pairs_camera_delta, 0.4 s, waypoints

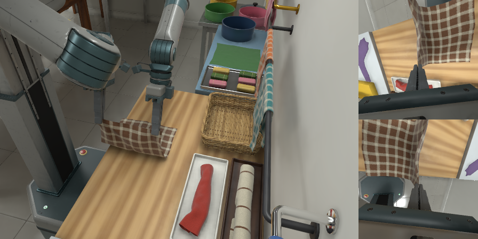R -278 0 963, -12 93 36, -22 33 -92, 2. L -79 38 929, -11 93 36, 22 -33 92, 2. Base. Camera 1616, 3 -74 -67

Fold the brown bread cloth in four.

R: position x=+21 y=-33 z=+60 rotation rx=-7.3 ry=-1.1 rz=+1.0 grip=-2 | L: position x=+21 y=-33 z=+60 rotation rx=-7.3 ry=-1.7 rz=+1.5 grip=-2 | base forward=+0 left=+0 turn_left=+0.0
